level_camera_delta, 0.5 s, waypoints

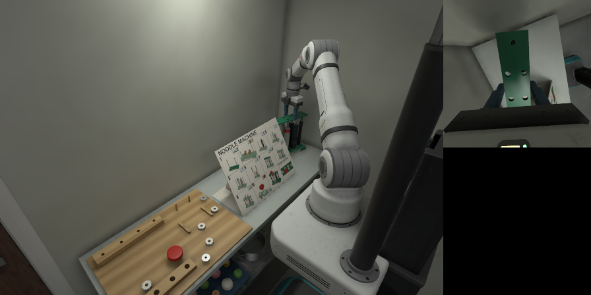R 343 585 1243, 0 100 0, 51 -1 -86, 55. Base. Camera 810, -2 53 85, 100 4 0

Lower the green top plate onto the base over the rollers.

R502503498501500500490
